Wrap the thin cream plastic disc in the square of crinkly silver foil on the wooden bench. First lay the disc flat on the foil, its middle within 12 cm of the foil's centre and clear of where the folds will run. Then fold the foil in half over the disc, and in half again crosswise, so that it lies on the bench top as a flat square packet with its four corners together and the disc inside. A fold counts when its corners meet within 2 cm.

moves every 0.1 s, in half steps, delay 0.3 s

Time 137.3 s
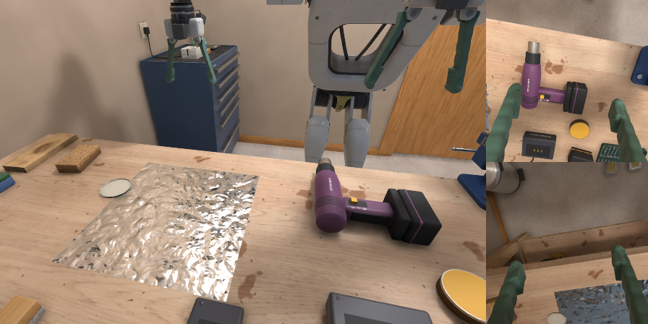C534 R459552436500600500597500477124e447450504 L576534357500600500597500477124e643446380

hold
R493506492495496504500e501498502
R484516482486488512496e505492509
R478524474480482517500e502502514
R475526468477480520500e494522521
R474528467477478520500
R474528467477478520496
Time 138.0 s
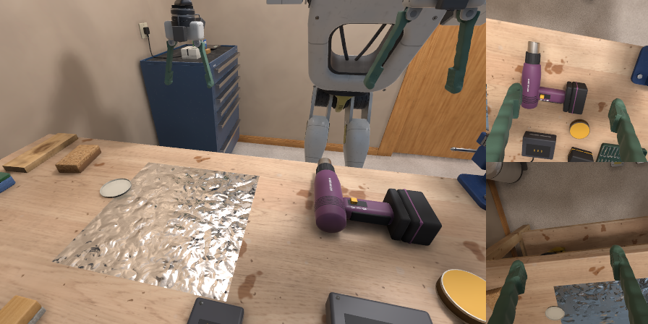C534 R457554434495600494598504483120e448449504 L576534357500600500597500477124e643446380

R474526467477480520500
R475526468477480520500
R477526467477478520500
R474526464477476520495
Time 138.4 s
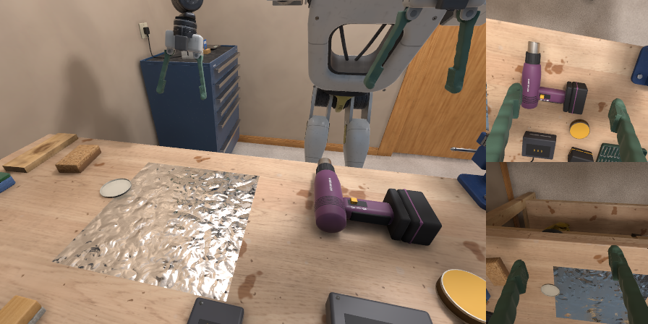C534 R451560427483596476599517497116e446455509 L576534357500600500597500477124e643446380

R472524461480476520500
R471524457486474520497
R472522453493472519500
R473518447500470518500
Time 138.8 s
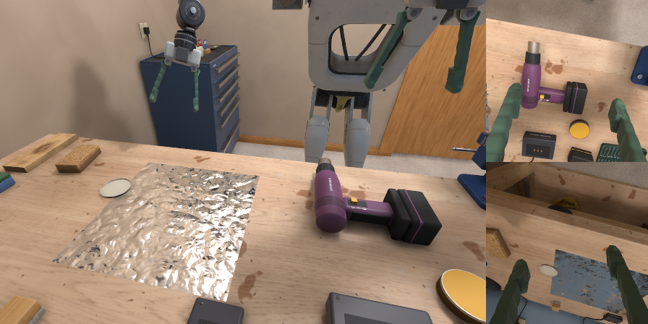C534 R447565420476588460595529508111e445461514 L576534357500600500597500477124e644446380

R474514446507470518500
R476512447513472515496
R478506453519476513500
R482502460522480510500
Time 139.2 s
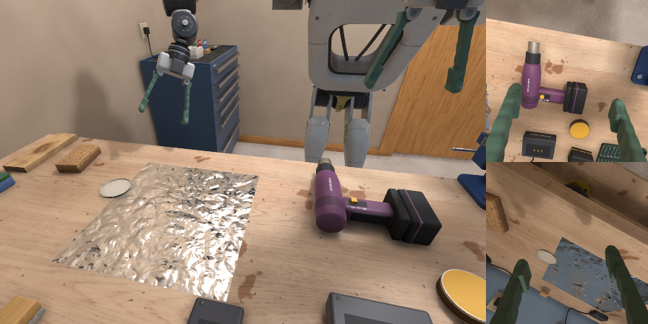C534 R440570409474582450585544528108e443469513 L576534357500600500597500477124e643446380

R485500468521484509500e501626436
R491500474517488507500
R493498477514490507500
R497500481512492505500e506536445
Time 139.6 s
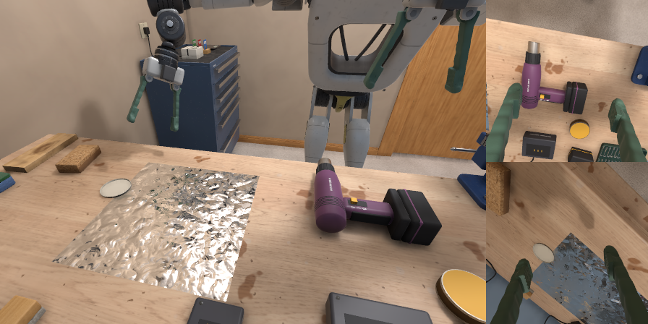C534 R436571399476587456575545548104e440493506 L576534357500600500597500477124e643446380

R494500481512492505500e501506452
R494500481512492505497e498484457
R493500482511492504500e499478459
R493498482511492504500e499474462
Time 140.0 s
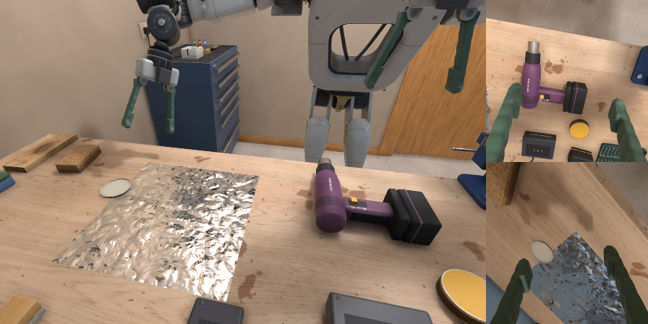C534 R434571394476590463569543558104e441507493 L576534357500600500597500477124e643446380

R494500484511492504500e498470464
R494498484511492504500e500472463
R491498484510492505500e503474461
R493500480512490505500e505468454
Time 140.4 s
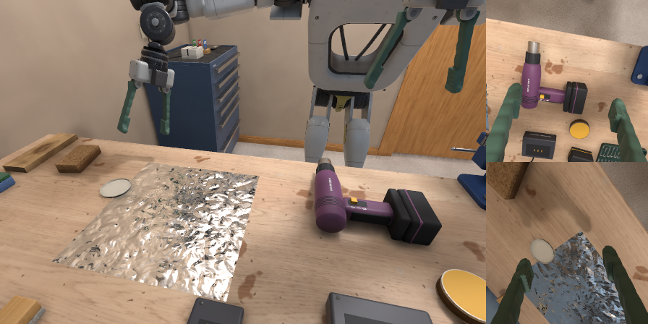C534 R433571391475592469564540566101e441502484 L576534357500600500597500477124e643446380

R492500475515488505497e509464442
R488498474517488507496e512462437
R487498469521486509500e518460426
R486498462525482510500e528456410
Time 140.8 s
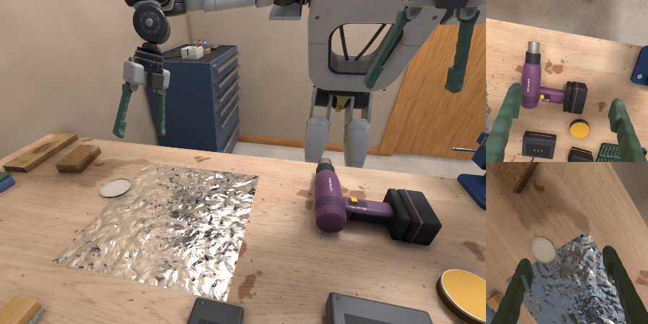C534 R431571386474594476557535574101e441496476 L576534357500600500597500477124e643446380

R483498456528480511500e539456401
R481498456528480511496e547462399
R482496458528478511500e556468396
R483496456528478511500e566478396
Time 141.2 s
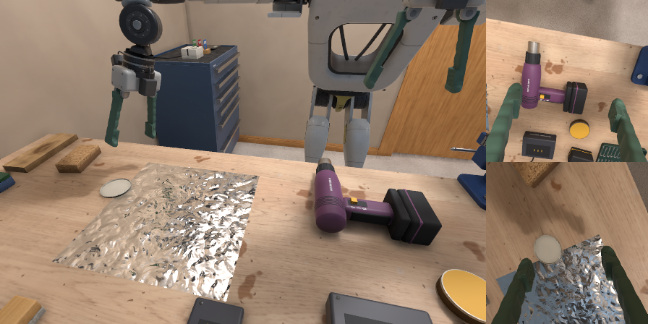C534 R428571379471595488546525585097e445487460 L576534357500600500597500477124e643446380

R485498458526480512500e573488400
R485500461525482510500
R489496472517488507500
R497500490
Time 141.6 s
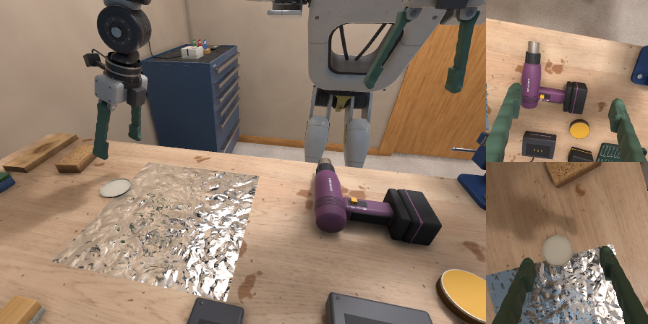C534 R424570370465594503530508595093e457480438 L576534357500600500597500477124e643446380

R497502503500498503500
hold
R500500500
hold
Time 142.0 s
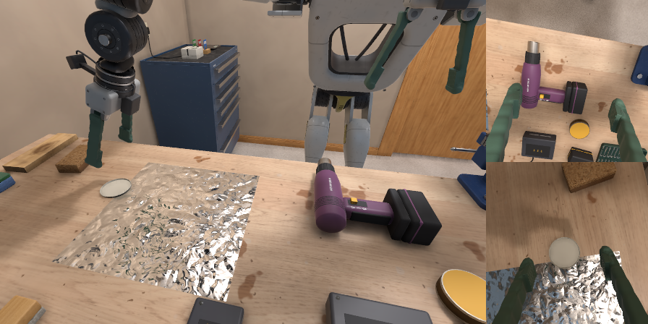C534 R422569365461592510523499597093e469481424 L576534356500600500597500477124e643446380

R502502499
R494516500
R486534499e510514487
R479554497e516524481
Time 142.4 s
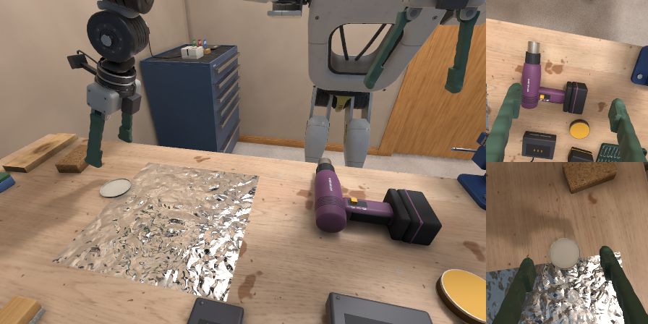C534 R422569365460591509523500597093e468481424 L576534357500600500597500477124e643446380

R474566494e520542477
R476570494
R482562494
R487550498
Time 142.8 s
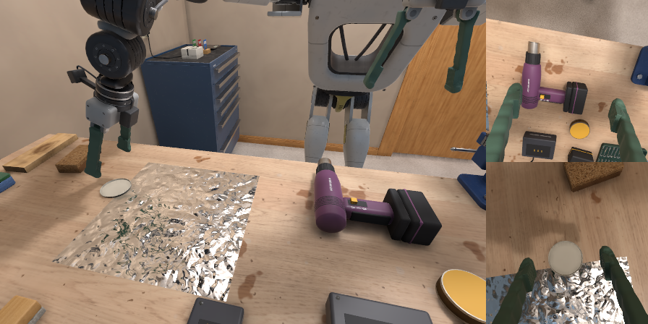C534 R420576365460591509523500597093e470484422 L576534357500600500597500477124e643446380

R494538500
R497530500
R500528497
R500520497
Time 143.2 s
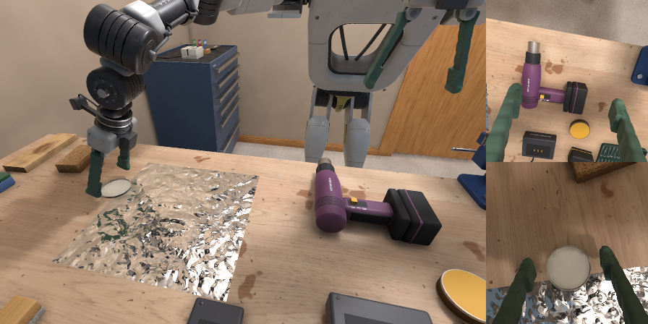C534 R415590364460591509523500597093e475495418 L576534357500600500597500477124e643446380

hold
R500506500500500500497
R500506500500500500508
hold
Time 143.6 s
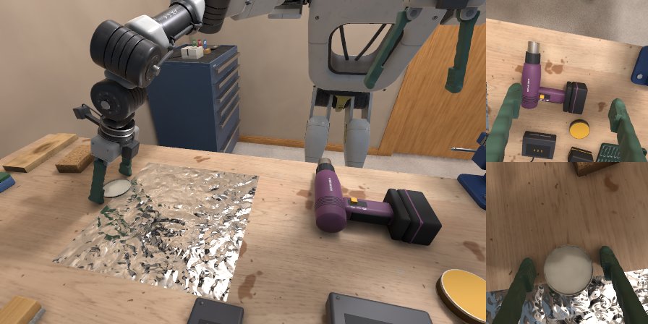C534 R415594364460591509523500597093e478499416 L576534357500600500597500477124e643446380

hold
hold
R499504498500500500490
R499502498
hold
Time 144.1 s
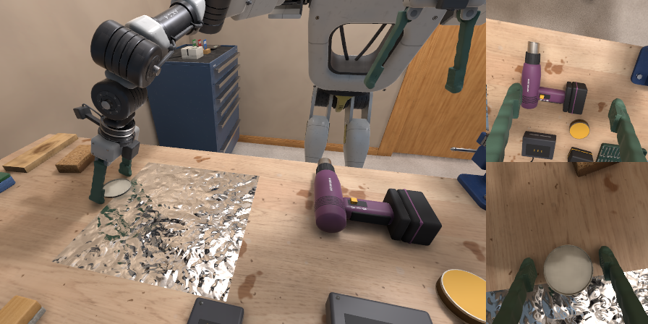C534 R415594364460591509523500597092e478499416 L576534357500600500597500477124e643446380

R498502501500500500479
hold
hold
hold
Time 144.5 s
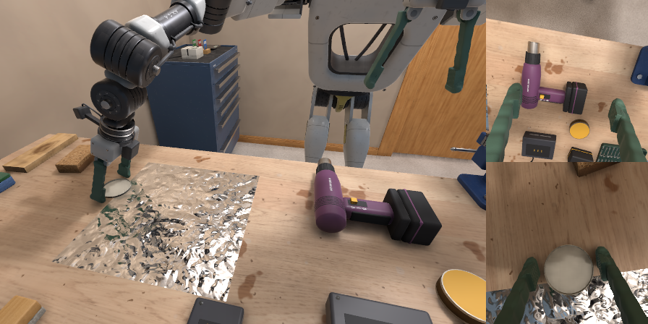C534 R415594364460591509523500597083e479500416 L576534357500600500597500477124e643446380

hold
R499478498500498500495
R500454494500496500500
R508448482499484498500
R518460472500472500500
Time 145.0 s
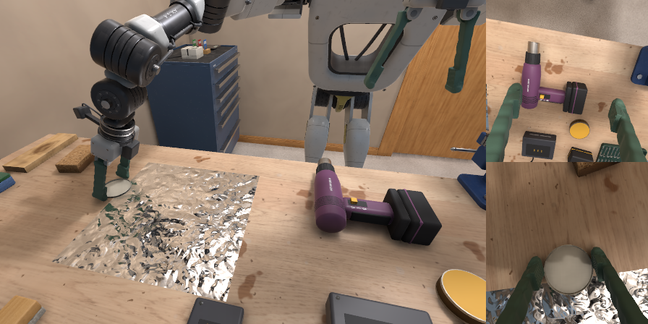C534 R416594364460591509523500597070e478499417 L576534357500600500597500477124e643446380

R521476463500466500500
R520490459500464500500
R520498459500462500500
R520500459500464500500
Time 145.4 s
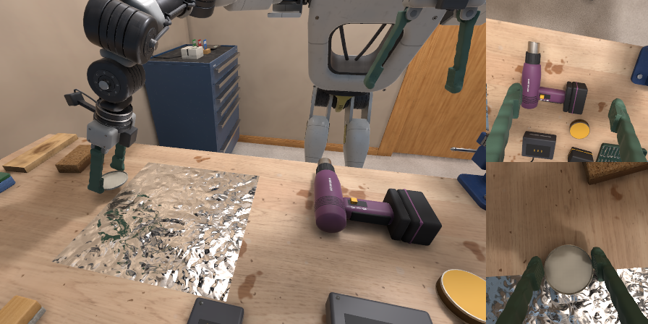C534 R417585360459591504511500599070e472490420 L576534357500600500597500477124e643446380

R520500462499464498500
R521500460499464498500
R521498460500464500500
R521500460500464500500
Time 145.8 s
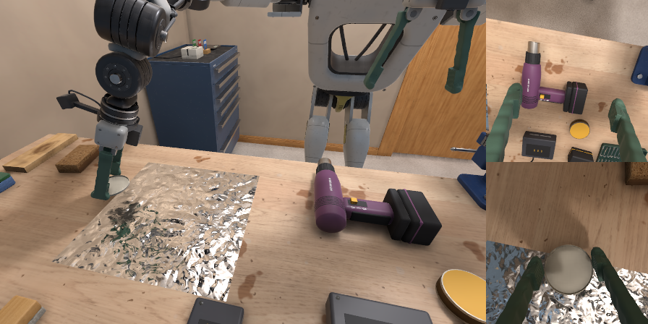C534 R422584351460591494484500599070e471487422 L576534357500600500597500477124e643446380

R523500459500462500500
R521498460499462498500
R521498460497464500500
R520500462497464500500
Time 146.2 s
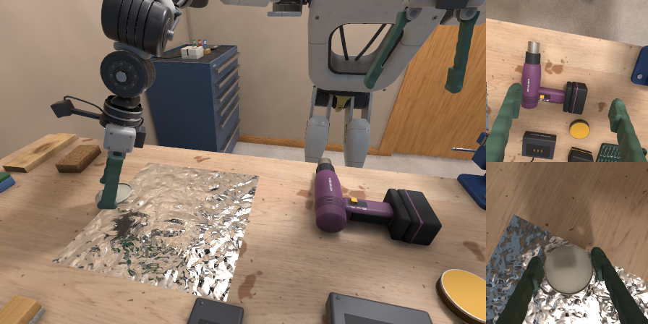C534 R426584343463591483458500591070e470486422 L576534357500600500597500477124e643446380

R521502460500464500500
R521504460500464500500
R521514463500466500500
R518526469500472500500
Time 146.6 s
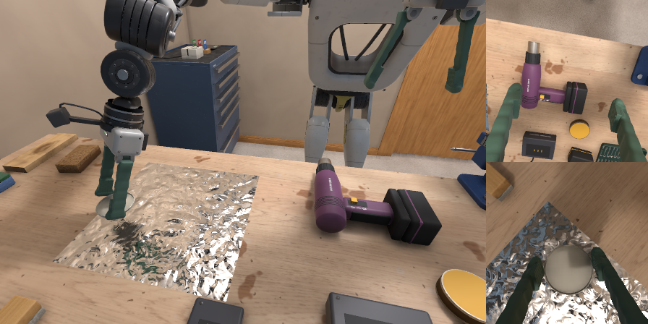C534 R430584336468591475438500578070e470486422 L576534357500600500597500477124e643446380

R511532480498482501500
R503532492497492500500
R502530499
R500526500500500500500
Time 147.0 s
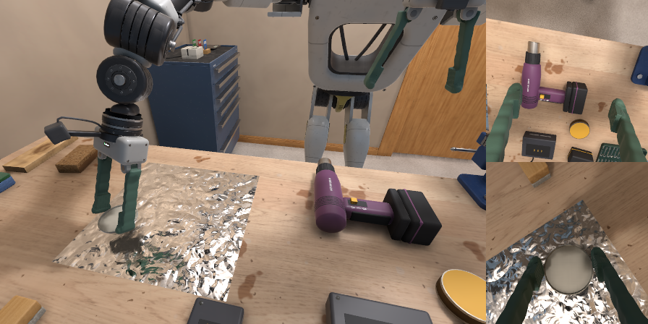C534 R435586327476592468420500560070e474489419 L576534357500600500597500477124e643446380

R500514500
hold
hold
hold
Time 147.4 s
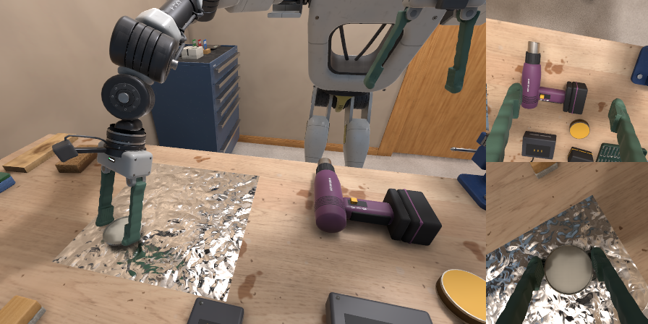C534 R436593326478591466416500555070e475493418 L576534357500600500597500477124e644446380

R500500500500500500516
hold
hold
hold
hold
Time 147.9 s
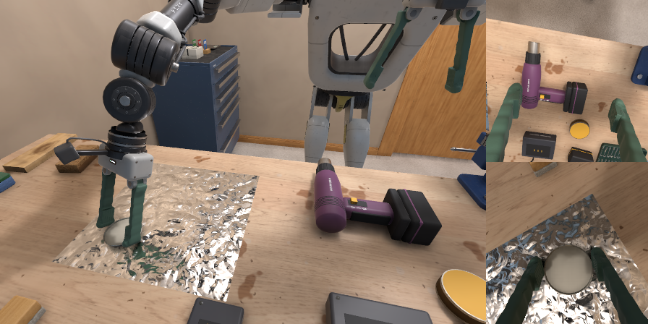C534 R436593326478591466416500555070e475494418 L576534357500600500597500477124e643446380

hold
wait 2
R504476502500496500500
R510456505502490499505
R518462511503480500500
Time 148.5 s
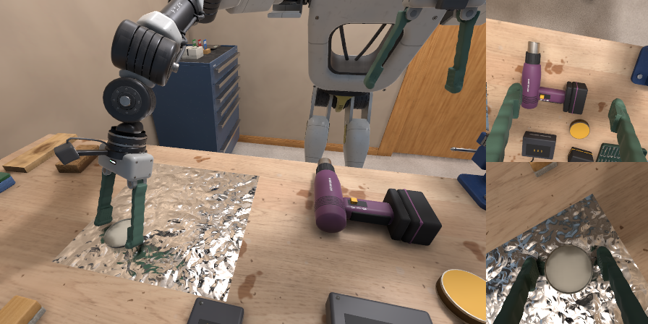C534 R436593326478591466416500555086e475494418 L576534357500600500597500477124e643446380

R530484519506470500509
R535496522506464500500
R535502522506464500504 L497502500498502501500
R535504522506464498500e477494522 L495506507491510502500e511488501
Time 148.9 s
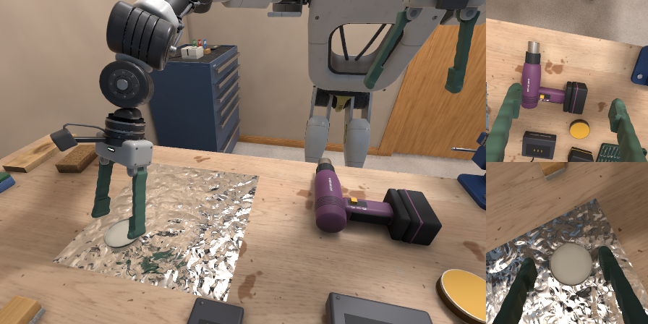C534 R438587327480592465412499548091e471488421 L576534357500600500597500477124e643446380

R534500521506464498505e479500521 L492510515484520506495e521476503
R534500524504464499500 L487512519478526508500e527480501
R535500522506464500504 L487514522477528510493e524488498
R534502521506464500500e489494512 L486514520477528510500e523492496
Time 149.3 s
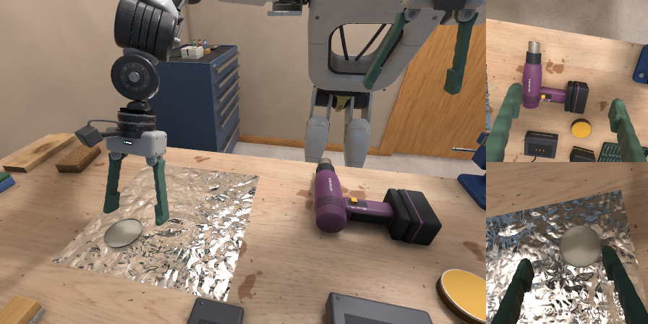C534 R446587331489593465403498523100e466484427 L575535357499600497597500474124e644445380

R535502520506464498504e489502512 L486514520479528510497e520494496
R535502522506464498500e492500509 L486514520479528510500
R534500524506464500505 L486514520477528510497
R536502524506464500500 L484516522477528510500
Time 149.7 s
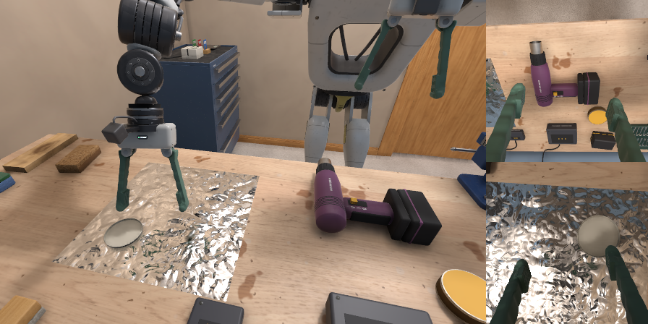C534 R453587336498594466400497496109e463483430 L572538362491598481589500455117e649442380

R535502522506464500504 L486516520478528508497
R534502521504464499500 L486514520478528508500
R532506522506464498503e500508500 L484514522478528508500
R527520519506470500500e505514493 L486514523477528510500
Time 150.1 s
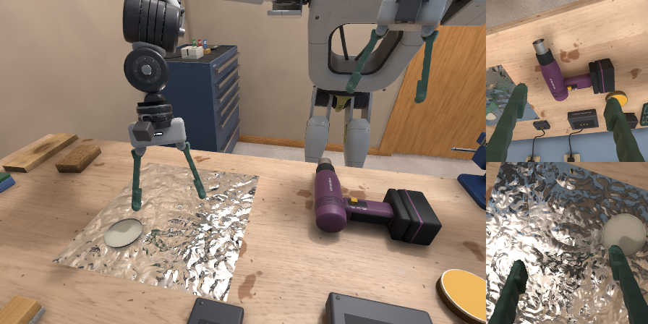C534 R461587341507595471405498470118e461482432 L569541366479592468578497438111e652441379

R520532514504478499500 L486514523477530510495
R514534507502488499500 L486514520478528508500
R507534505 L486514520478528508500
R519522516 L486514523477528510500e496516493
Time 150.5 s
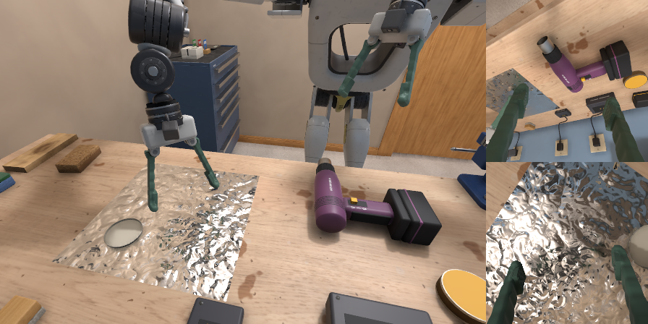C534 R467589346514596477415499447124e462482431 L566544371466584459564489424108e652442378

R538506528 L484514524477528510495e498518491
R552502539 L484514524478528508500e500528487
R556504541 L484514524478528508497e506536482
R559504541 L486514520477528510500e514546477
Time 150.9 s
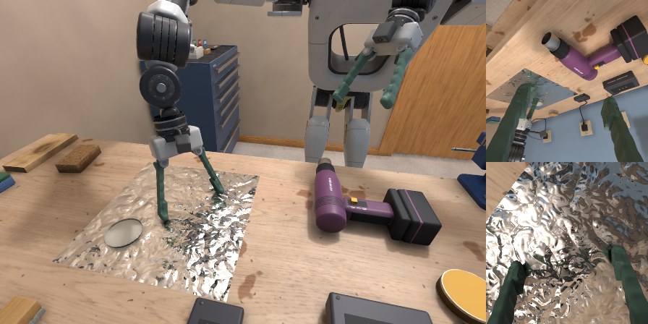C534 R470595348515596479419500442124e462485431 L563547375451574454548479415103e651446377

R559504541 L484514522477530510500e527552474
R554504541 L487514522481526509500
R547504536 L487508519484522509500
R543504532 L490510519484522509495
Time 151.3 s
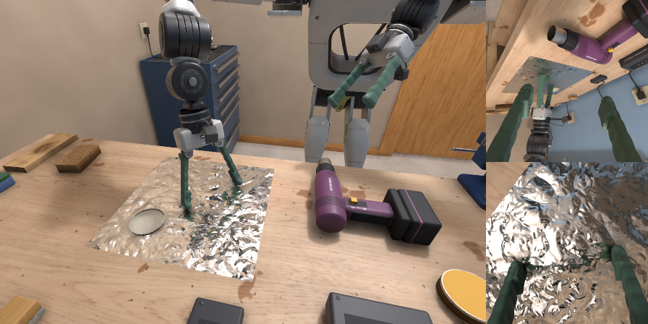C534 R482595356515596478418500442124e458483436 L559549380437563454531466411095e651453374

R540504529 L490508516484520506500
R539504527 L490508516484518506500
R535504528 L487508516487518506497
R531504526 L487508516487520506500e538564489
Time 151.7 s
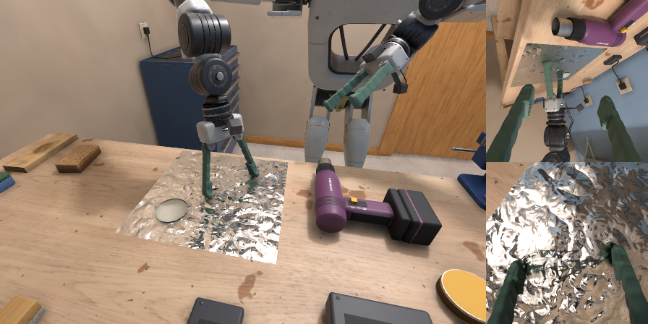C534 R493595364515596478418500442124e455483440 L557552385426553459517456412091e659466368

R531502524 L487506516485520507500e528562492
R528500521 L486510517482520507497e519566494
R517486514501502502500 L483512520481522509500e511572498
R505466506504504502500 L480514523478524508496e517586501
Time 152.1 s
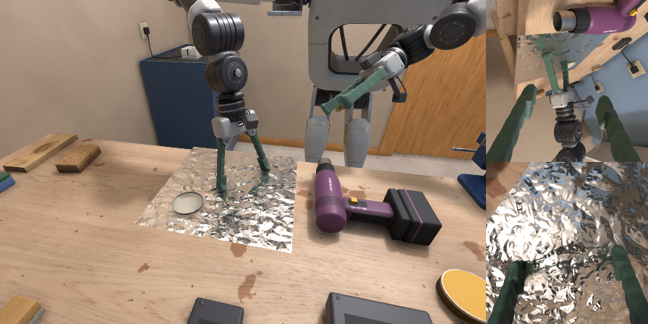C534 R500595369515596478418500442124e455483441 L555554388419546463508447416087e667478364

R497456503508510503500 L477516525474524509500e526606506
R492464509515518505500 L475524529472526511495e530618514
R491474511521524506500 L468530530471524509500e524616522
R488484510521526506500 L461536531471522509494e512612529
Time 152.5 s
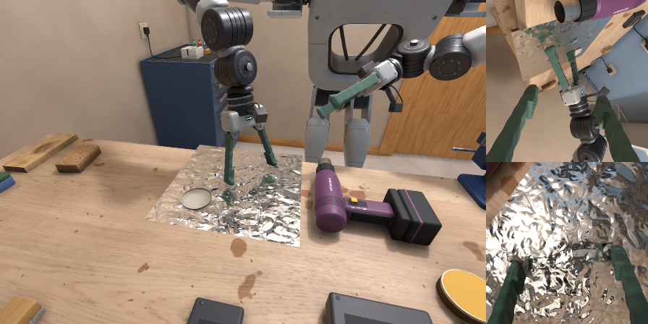C534 R504593372514597479418500443124e455481441 L552557392413539470499438422082e670492364

R488488510521528506500 L451548535470518508500e482604534
R488490513522528507500 L438560538468510506494e445594540
R489490512521526509500 L429566537469500503500e421590549
R489492512521526509500 L427570534472494501493e413588562
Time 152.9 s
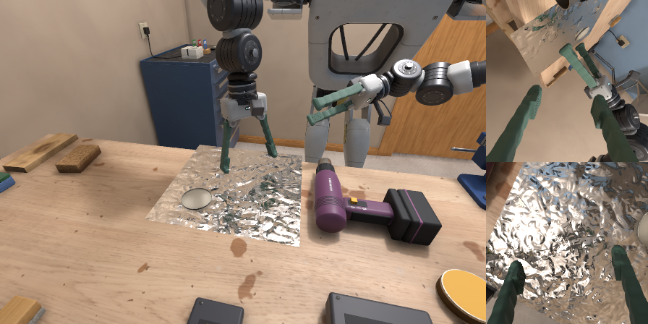C534 R502586374508599490409503458124e458476436 L545564399406527480490421439070e674516368

R489496512522526507500 L428572533474492501500e413584570
R489494512521526506500 L427570531474490501496e415578579
R490494513519524507500e531490471 L434562528477490501500e436576582
R491494511518522506500e535480470 L449548523482492500500e464572578
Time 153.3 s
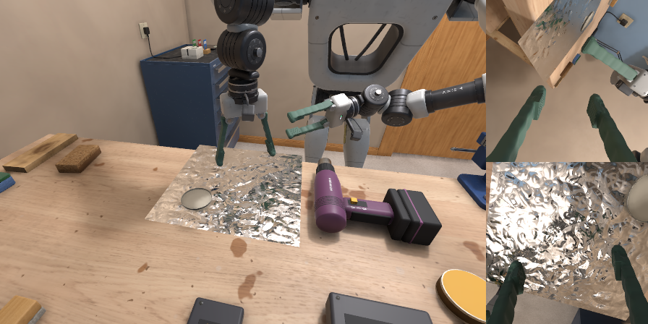C534 R500584377502600504403503478124e464474429 L531578406405520478491410458058e660536378

R495494507512514505500e527484479 L471530515489496499500e488550553
R498496501505506503500e514492488 L488512505
hold
hold
